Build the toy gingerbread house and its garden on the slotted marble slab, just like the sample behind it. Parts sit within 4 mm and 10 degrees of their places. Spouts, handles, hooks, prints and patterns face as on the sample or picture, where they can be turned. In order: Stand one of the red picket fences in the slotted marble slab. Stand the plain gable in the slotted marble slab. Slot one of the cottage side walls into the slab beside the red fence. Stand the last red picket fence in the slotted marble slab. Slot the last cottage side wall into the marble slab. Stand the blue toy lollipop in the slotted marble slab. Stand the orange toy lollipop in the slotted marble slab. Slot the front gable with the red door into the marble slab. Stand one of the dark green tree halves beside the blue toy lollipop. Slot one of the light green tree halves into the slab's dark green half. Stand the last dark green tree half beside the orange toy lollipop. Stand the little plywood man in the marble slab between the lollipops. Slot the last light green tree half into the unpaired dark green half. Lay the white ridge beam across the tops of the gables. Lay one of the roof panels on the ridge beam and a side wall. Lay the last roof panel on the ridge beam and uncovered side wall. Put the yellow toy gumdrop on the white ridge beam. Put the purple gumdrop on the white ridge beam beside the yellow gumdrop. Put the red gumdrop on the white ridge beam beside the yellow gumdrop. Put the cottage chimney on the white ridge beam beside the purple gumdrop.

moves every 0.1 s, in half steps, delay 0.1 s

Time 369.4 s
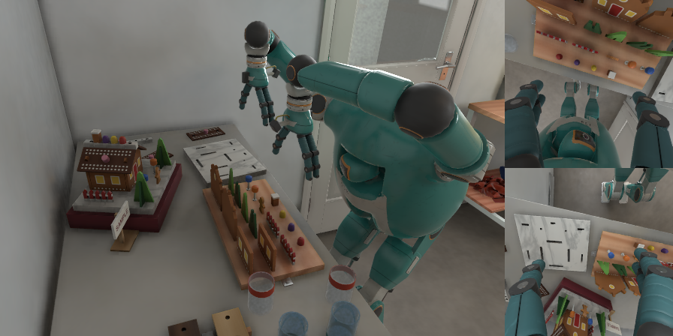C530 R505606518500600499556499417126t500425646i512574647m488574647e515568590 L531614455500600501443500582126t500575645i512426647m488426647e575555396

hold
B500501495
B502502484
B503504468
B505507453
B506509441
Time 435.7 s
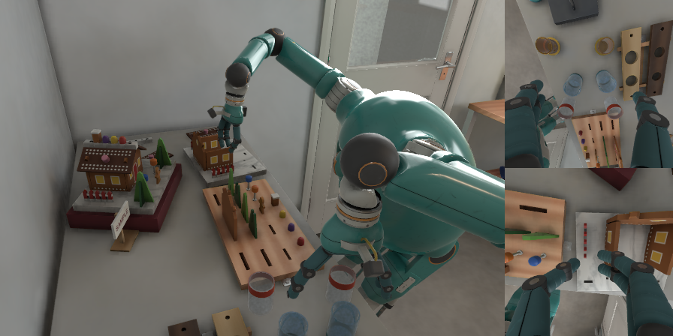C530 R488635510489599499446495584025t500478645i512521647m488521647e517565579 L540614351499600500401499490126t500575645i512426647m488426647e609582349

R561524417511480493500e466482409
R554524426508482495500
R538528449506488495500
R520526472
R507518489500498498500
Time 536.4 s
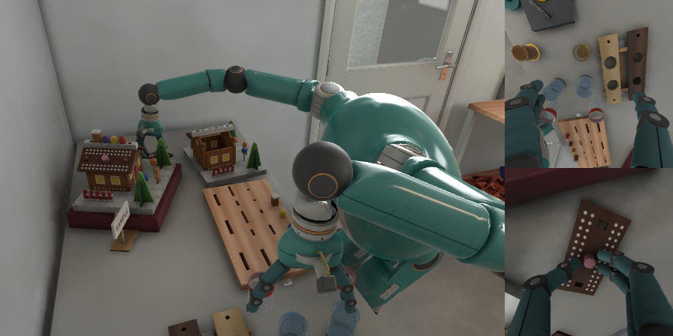C530 R412660541491600502403491522018t500482645i512518646m488517646e488594562 L524614344499600501400499490126t500575645i512426647m488426647e593582342

Rt500505500i500496500m500495500
Rt500504500i500496500m500495500
Rt500504500m500495500
Rt500504500i500496500m500495500
Rt500499500i500496500m500499500
Rt500501499i500501500m500499499
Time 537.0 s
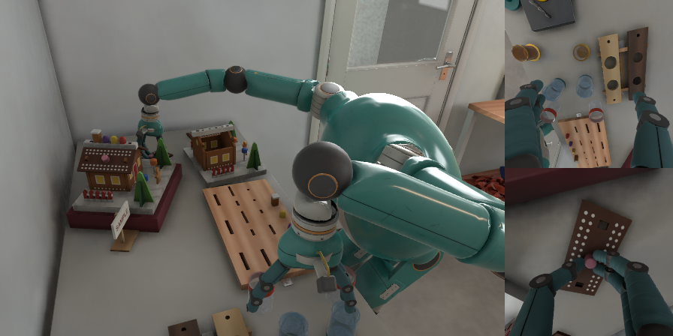C530 R412660542491600502403491522009t500486645i512513646m488512646e488594562 L524614344499600501400499490126t500575645i512426647m488426647e593582342

Rt500507497i500496498m500494497
Rt500513495i500492497m500490496
Rt500516493i500489495m500488495
R500498500
R500484500498502498500i500489496
R502466500m500488495
R514442503496506496500
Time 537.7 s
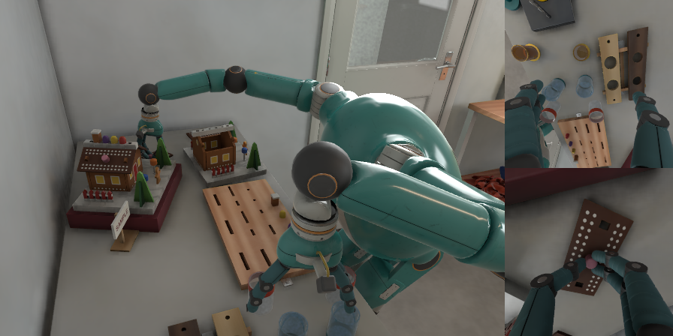C530 R412657541492600501403492522006t500489644i512512646m488511646e488593562 L524614344499600501400499490126t500575645i512426647m488426647e593582342

R527424508493510491500
R547420514487516485500
R565426518484518481500
R576440523482522478500
R584452523480524478500e544476568
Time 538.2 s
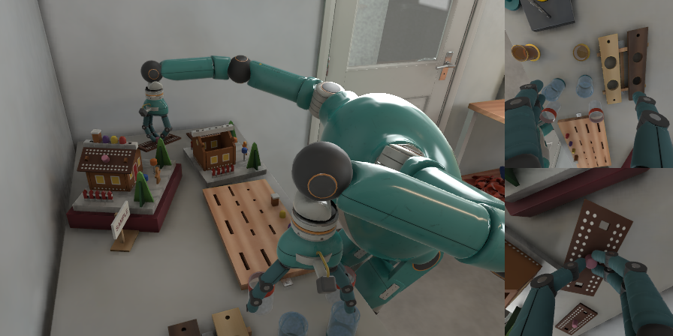C530 R426638545505599490407508536006t500489645i512512646m488511646e495584573 L524614344499600501400499490126t500575645i512426647m488426647e593582342

R586464523478524478500e550482570
R586472523478524480500e554488571
R587476521476524480500e564494572
R587478519475522482500e567496568
R583484517475522484500
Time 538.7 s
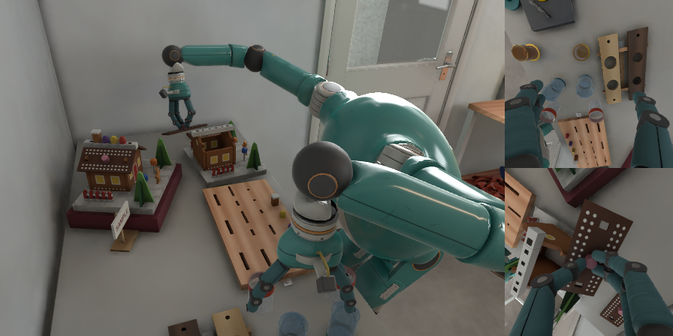C530 R450629551517593467420533551006t500489645i512512646m488511646e511581593 L524614344499600501400499490126t500575645i512426647m488426647e593582342

R573492514477520486500
R552502504483514491500
R532510497491508493500
R514508495
R504504498
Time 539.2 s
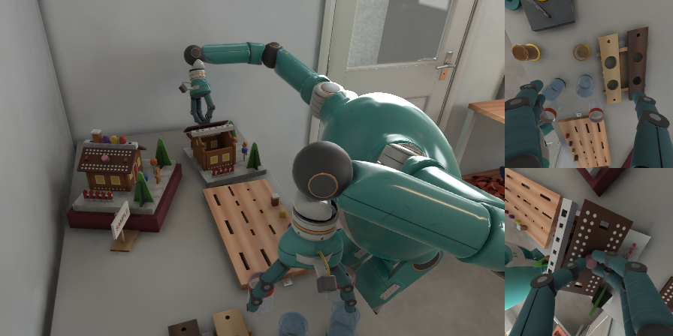C530 R462629552520586454429545554006t500489645i512512646m488511646e522582601 L524614344499600501400499490126t500575645i512426647m488426647e593582342

hold
hold
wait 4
R502500498498498502500
R504500498498496504500
R504500498
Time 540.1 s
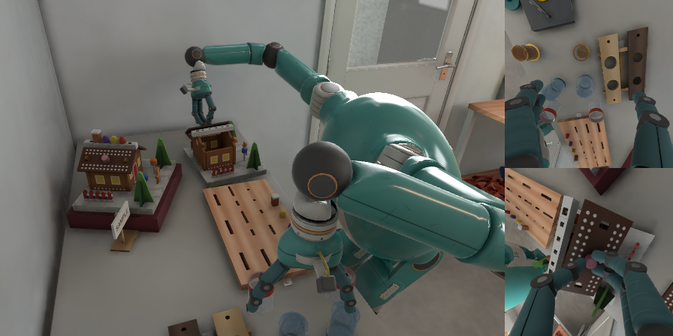C530 R462629552520586453429545553006t500489645i512512646m488511646e523582602 L524614344499600501400499490126t500575645i512426647m488426647e593582342

R502504496500498502500
R502508494
R505512492
R505514490
R505514490
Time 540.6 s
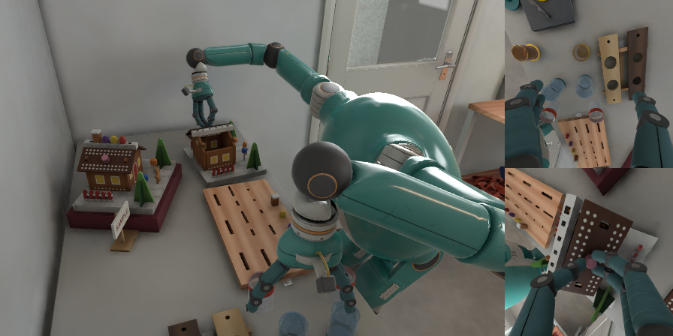C530 R463631550519586453427544552006t500489645i512512646m488511646e523582602 L524614344499600501400499490126t500575645i512426647m488426647e593582342

R505514492t500513494i500489495m500489496
R502508496
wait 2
Rt500507497i500494498m500494498
Rt500501500i500500501m500499500
Rt500498500i500502500m500501500
R500502498t500497500i500503500m500503500
Rt500496499i500504499m500504499
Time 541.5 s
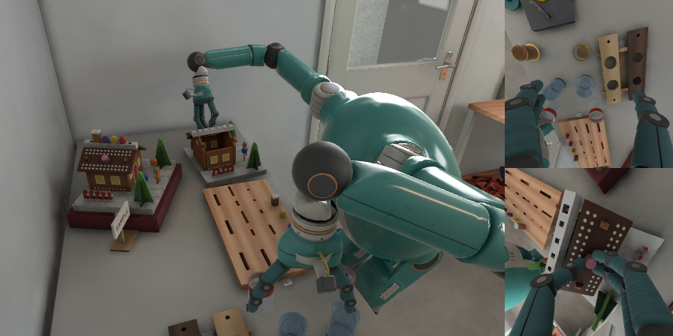C530 R464633549519586453427544552010t500487644i512515646m488513646e523582602 L524614344499600501400499490126t500575645i512426647m488426647e593582342

Rt500494500i500505500m500507500
Rt500493501i500505500m500507500
Rt500492502i500503501m500504501
R500494504t500492502
R495482510t500492502
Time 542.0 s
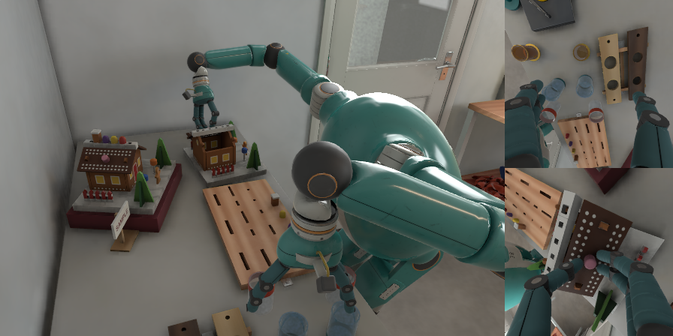C530 R464633549519586453427545552022t500480645i512520647m488519647e523582602 L524614344499600501400499490126t500575645i512426647m488426647e593582342

R488470519504496502500t500496501m500501500
R483462531510488505500t500501500
R479464536513480507500
R477470538515476509500t500503500
R481486533513480507500
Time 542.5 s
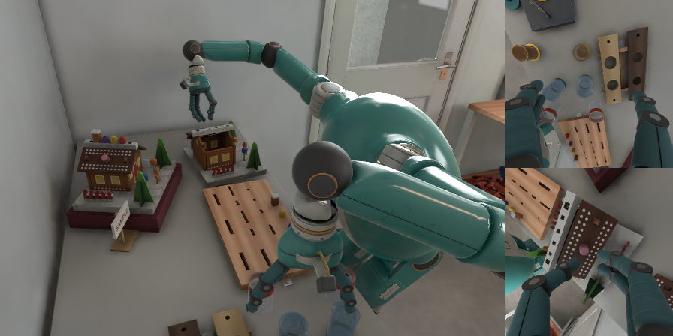C530 R459624558520591465418535545024t500478646i512520647m488520647e520581599 L524614344499600501400499490126t500575645i512426647m488426647e593582342

R488502521509486507500t500501500
R493510511506492504500
hold
hold
hold
B496499500
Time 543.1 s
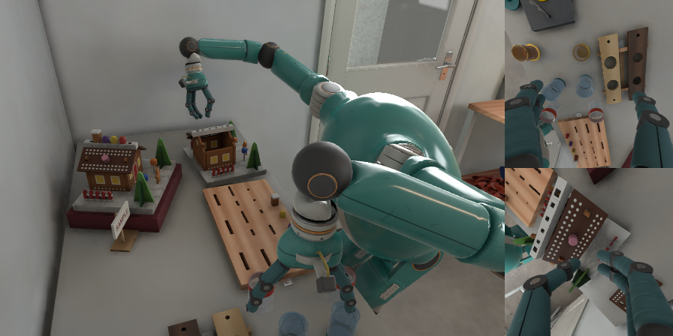C530 R458625560519593469415532542024t500479646i512520647m488520647e518581598 L524614344499600501400499490126t500575645i512426647m488426647e593582342

B484496500
B469493500
B461492500
B465493500
B478495500
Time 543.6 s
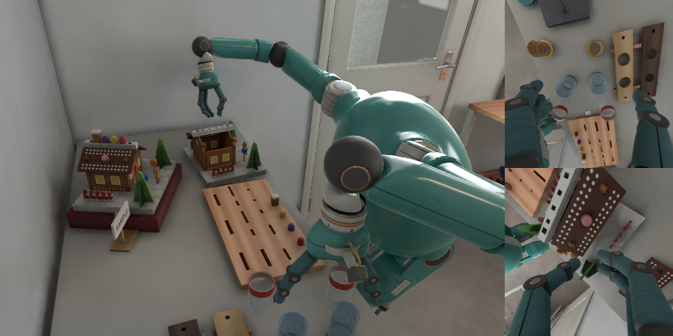C530 R474625567519593469415531542024t500479646i512520647m488520647e532581604 L541614351499600500400499490126t500575645i512426647m488426647e607582347

hold
R490506497
hold
hold
hold
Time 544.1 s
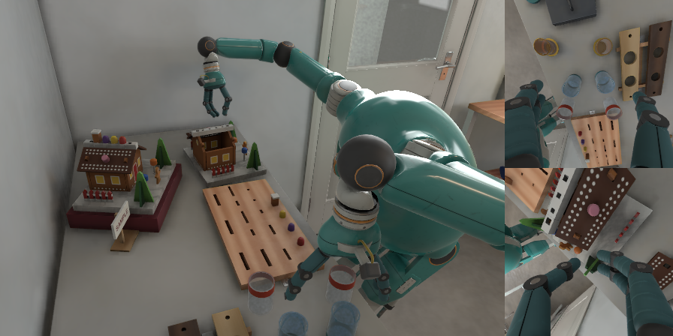C530 R473626567519593469415532542024t500479646i512520647m488520647e534581605 L539614350499600501400499490126t500575645i512426647m488426647e609582348

hold
hold
R495500508502496502500
R490500519506490504500
R483510533509482509500
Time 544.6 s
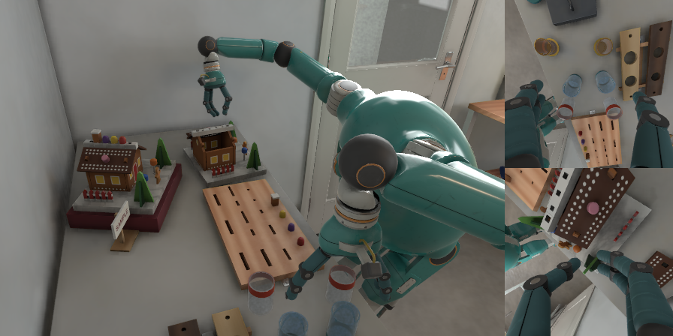C530 R472626569519594471413529540024t500479646i512520647m488520647e533581604 L540614350499600501400499490126t500575645i512426647m488426647e609582348

R476524544513476511500
R471536554515474513500
R469540558515470517500
R469542560514470519500
R469544560514470519500
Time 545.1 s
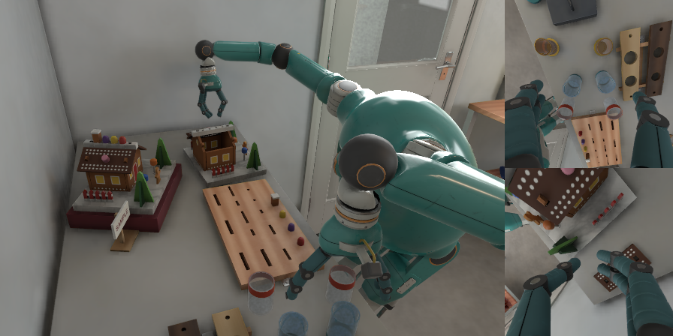C530 R463636585509599488402511516024t500479646i512520647m488520647e532583604 L540614350499600501400499490126t500575645i512426647m488426647e609582348

R469546560514470519500
R471548560512470519500
R473548556510472519500
R476546550506474519500
R483540535505482514500
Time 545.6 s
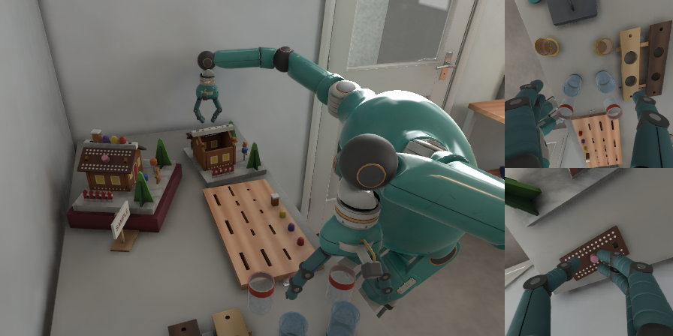C530 R456648599495600497400494493024t500479646i512520647m488520647e534587606 L540614350499600501400499490126t500575645i512426647m488426647e609582348

R490532519503490508500
R495520508
hold
hold
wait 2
R502516498
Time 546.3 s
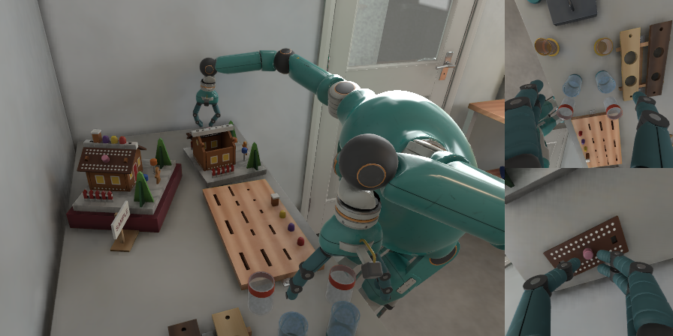C530 R455652601491600499401491488024t500479646i512520647m488520647e535588607 L540614350499600501400499490126t500575645i512426647m488426647e609582348

R502532498500498502500e498498500
R502536500e498500500
R500530500
R500520500
hold
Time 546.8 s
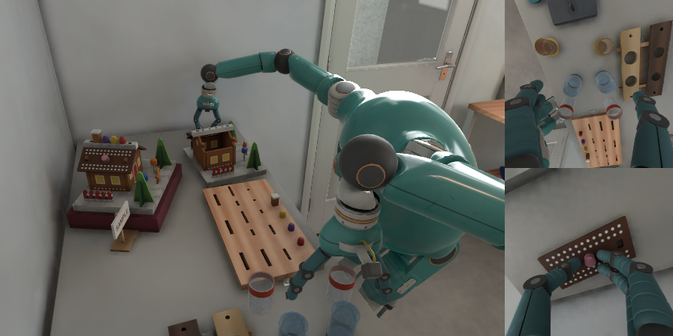C530 R455660601490599498401490487024t500479646i512520647m488520647e534589607 L540614350499600501400499490126t500575645i512426647m488426647e609582348

Rt500504500i500495500m500495500
Rt500505500
R500502500t500505500i500495500m500495500
Rt500505500i500494500m500494500
Rt500505500i500495500m500494500
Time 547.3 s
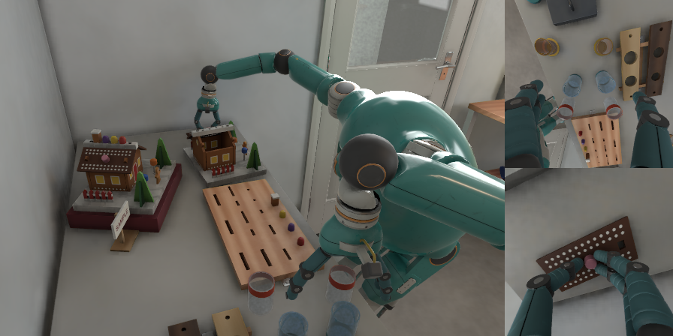C530 R455660601490600498401490487013t500484646i512514647m488515647e534589607 L540614350499600501400499490126t500575645i512426647m488426647e609582348

Rt500505500i500494500m500494500
Rt500503500i500494500m500500499
Rt500503498i500497498m500496498
Rt500509495i500493496m500491496
Rt500514493i500490495m500486495
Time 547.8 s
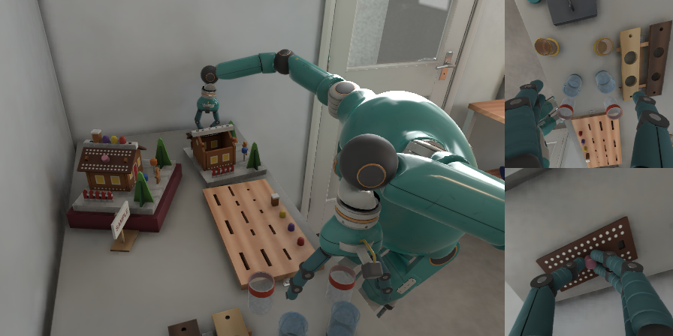C530 R455660601490600498401490487007t500487645i512510646m488513647e534589607 L540614350499600501400499490126t500575645i512426647m488426647e609582348

R500498500t500511495i500493497m500489496
R500484500
R500464498
R501438492502502500500
R503418484504502502500
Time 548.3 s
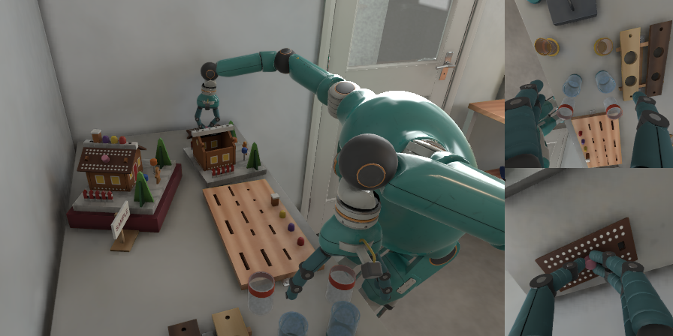C530 R455650600490599499401490488006t500488645i512509646m488512647e535587607 L540614350499600501400499490126t500575645i512426647m488426647e609582348

R508406473506500504500
R514404459510500505500
R517412441512502505500t500512495i500493497m500489496
R522424426514502505500t500514494i500492497m500488495
R525440414513502507500t500515493i500491496m500486494
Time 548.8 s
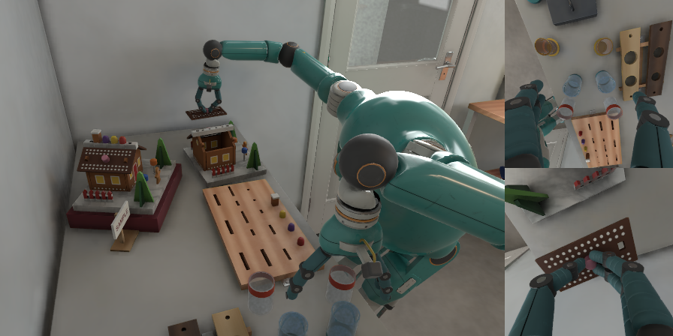C530 R460627586484598510402486488005t500488645i512509646m488512647e538581608 L540614350499600501400499490126t500575645i512426647m488426647e609582348

R528454404515502507500e489480487
R531466398517500507500t500512495i500493497m500488495
R531476394517500509500t500510496i500495498m500490496
R533482394517502509500
R533482396515502509500
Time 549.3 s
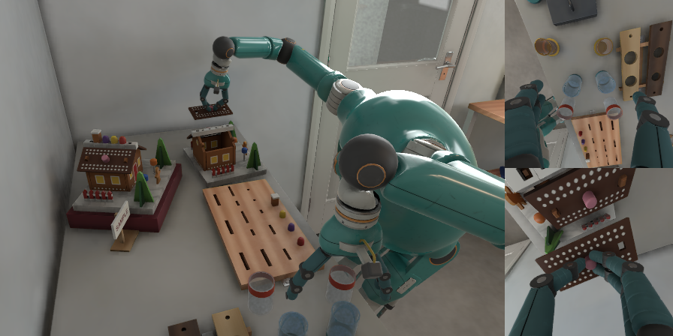C530 R469619558476594526403479486005t500488645i512509646m488512647e531577601 L540614350499600500400500490126t500575645i512426647m488426647e609582348

R531482396517502507500e447478441
R531482394517502507500e442474427
R533484392517502507500e449462419
R533490394517502509500e458446406
R529502396517502509500e465440395
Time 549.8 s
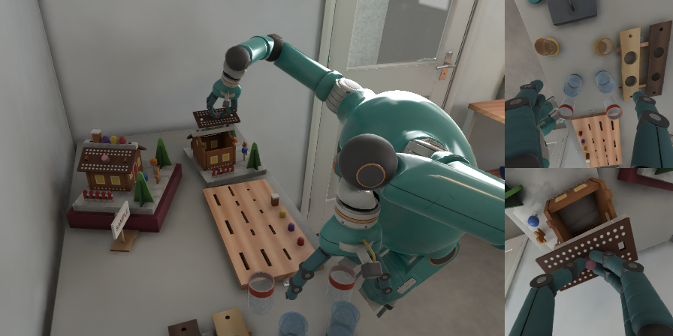C530 R477615530469585542405473483005t500488645i512509646m488512647e518568581 L540614350499600500400499490126t500575645i512426647m488426647e609582348

R524522404515502507500e473444389
R511550443512502505500e485464420
R495568486508500505500t500511495m500489496e487496461
R489562511504500502500t500513494i500494497m500488495e489514491
R491544517t500511495i500495498m500489496
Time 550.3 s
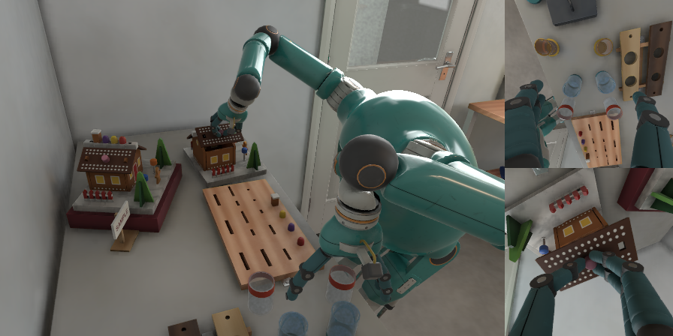C530 R478629522466580550406471482005t500488645i512509646m488512647e512562563 L539614351499600500400499490126t500575645i512426647m488426647e609582348

R495520510500500500500t500510496
hold
hold
hold
hold
hold
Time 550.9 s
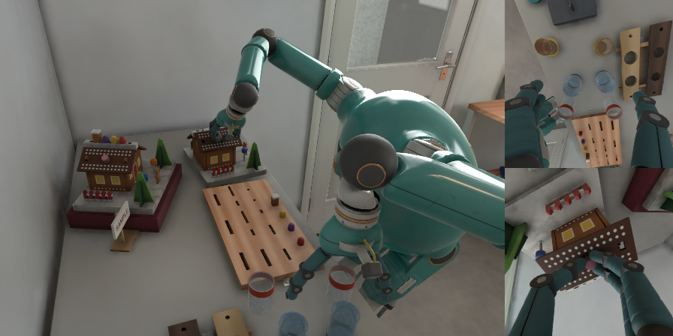C530 R478630522466580549406471482006t500488645i512509646m488512647e512563564 L540614350499600501400499490126t500575645i512426647m488426647e609582348

hold
R500500500502498500500
R500502500504498498500
R500502500504498498500
R500502500504498498500
R500504504
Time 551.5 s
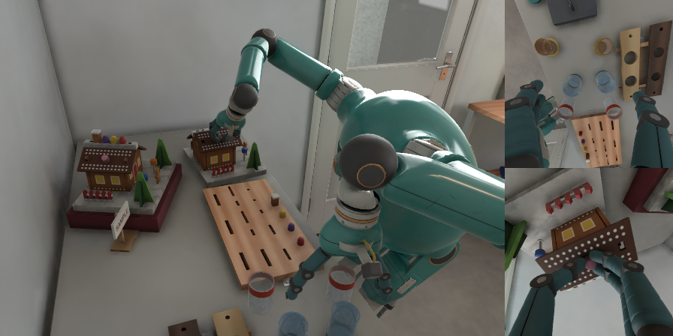C530 R478630522466579551406472480006t500488645i512509646m488512647e512563563 L540614350499600501400499490126t500575645i512426647m488426647e609582348

R498508506
R497512508
R497514508
R495514510
R495514510i500496499
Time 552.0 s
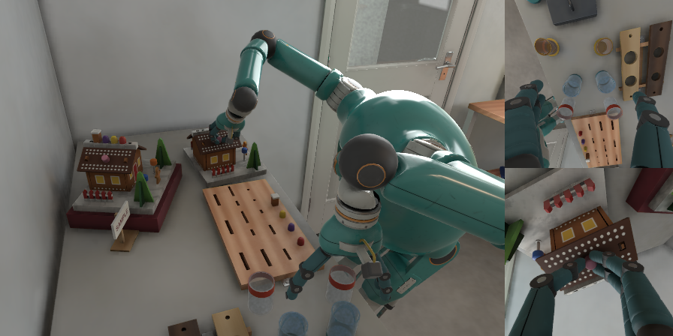C530 R477634524466579551406472479006t500488645i512509646m488512647e511565564 L540614350499600501400499490126t500575645i512426647m488426647e609582348

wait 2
Rt500512495i500494498m500488495
Rt500507498i500497499m500493498
Rt500501500i500499500m500499500
Rt500498500i500502500m500501500
Rt500497500i500503500m500503500
Rt500496500i500504500m500504500
Rt500494500i500508500m500505499
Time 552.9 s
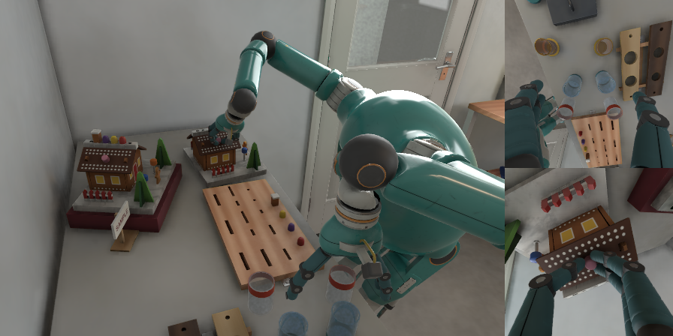C530 R477634525466579551406472479011t500485645i512512646m488516647e511565565 L540614350499600501400499490126t500575645i512426647m488426647e609582348

Rt500493500i500508500
Rt500493500i500505500m500502499
Rt500493501
hold
R500496498t500495502
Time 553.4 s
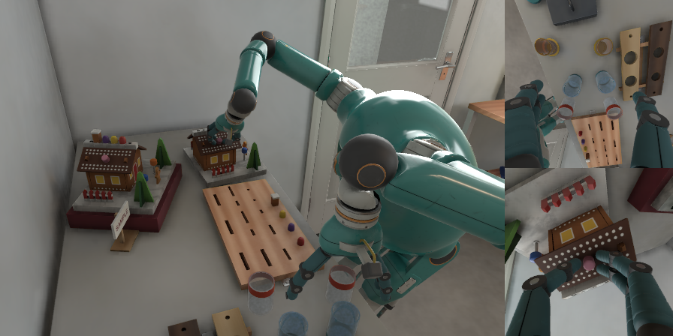C530 R477634525466579551406472480022t500480644i512518646m488519646e511565565 L540614350499600501400499490126t500575645i512426647m488426647e609582348

R505486490
R514478477498494500500t500501500i500499500m500499500
R527480460494486498500t500506498i500497499m500496499
R539492447489478493500t500503499i500501500m500501500
R547504440485472491500t500501500e503490490
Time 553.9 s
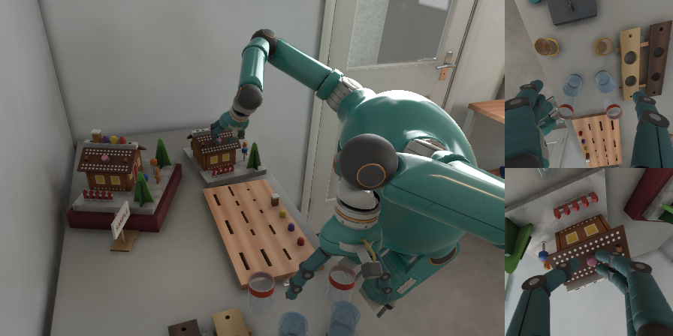C530 R483631515462583542408474470020t500480645i512517646m488517646e511563563 L540614350499600501400499490126t500575645i512426647m488426647e609582348

R552510436485470489500i500503501e501492488
R552514434485470487500e497498484
R552516432485468487500e493504483
R552518434485468485500e492506481
R552520434487470485500e488510477
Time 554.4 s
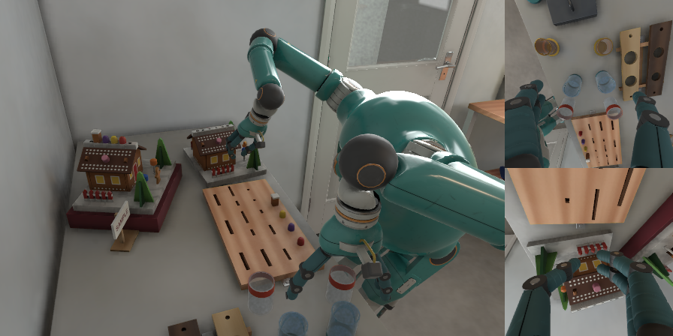C530 R498635497464591520418479447023t500479645i512519647m488519646e510563558 L540614350499600501400499490126t500575645i512426647m488426647e609582348

R552520436487470485500e490508473
R552520436487470483500
R550518434489470483500
R550520434492468481500
R550520434492468481500
